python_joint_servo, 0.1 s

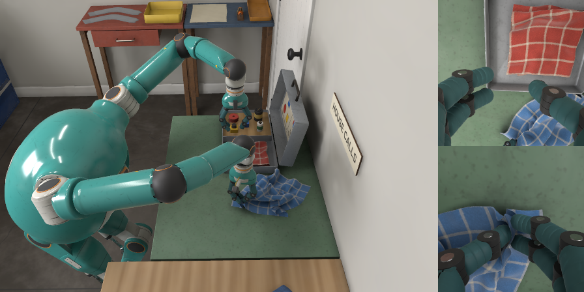R joints 136 30 -103 70 -64 74 71, 563 37 47, 1 0 -100, -99 16 -1, 0, tips 0 -8 146, 12 8 146, -12 7 147. L joints 139 84 -93 102 -68 93 56, 502 274 172, 0 1 -100, 99 17 0, 33, tips 0 26 145, 12 -24 147, -12 -25 147. Torso joints 355. Base. Camera 649 -796 1014, -14 74 -66, 98 17 -2
right.servo_j([2.373, 0.520, -1.804, 1.228, -1.116, 1.290, 1.247])
right.gripper.move(0.000)
right.move_thumb(0.000, -0.008, 0.146)
right.move_index(0.012, 0.008, 0.146)
right.move_middle(-0.012, 0.007, 0.147)
left.servo_j([2.422, 1.460, -1.631, 1.782, -1.189, 1.620, 0.980])
left.gripper.move(0.033)
left.move_thumb(0.000, 0.026, 0.145)
left.move_index(0.012, -0.024, 0.147)
left.move_middle(-0.012, -0.025, 0.147)
torso.move(0.355)
base.move(0.000, 0.000, 0.000)

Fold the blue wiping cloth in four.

right.servo_j([2.401, 0.668, -1.824, 1.468, -1.143, 1.241, 1.326])
right.move_thumb(0.000, 0.002, 0.142)
right.move_index(0.012, 0.002, 0.144)
right.move_middle(-0.012, -0.002, 0.144)
left.servo_j([2.438, 1.389, -1.638, 1.870, -1.169, 1.562, 1.130])
left.move_thumb(0.000, 0.026, 0.146)
left.move_index(0.012, -0.025, 0.147)
